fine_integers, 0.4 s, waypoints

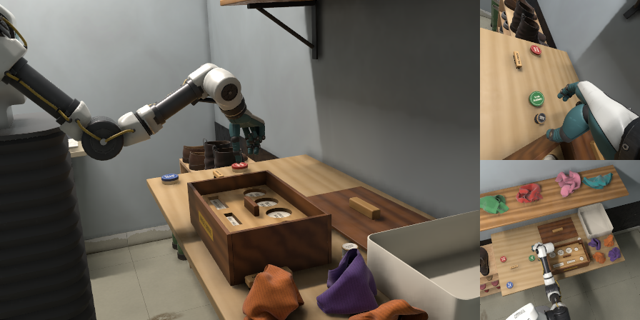R 603 -183 142, 4 -5 -100, 74 67 0, 72, tips 15 4 125, 23 90 126, 6 91 125, -10 40 66, -21 39 59. Base. Camera 179 -1340 476, 32 91 -27, 94 -35 -6
60321,-18272,14243,12450,28169,-492,7163,1479,420,12469,2337,9016,12556,622,9148,12546,-976,4012,6586,-2120,3880,5948,0,0,0

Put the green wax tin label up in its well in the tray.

62331,-12594,8804,15501,27217,-99,6207,1529,1170,12469,2338,8489,12553,621,8531,12498,-1026,4012,6469,-2120,3980,5848,-5,-3,0
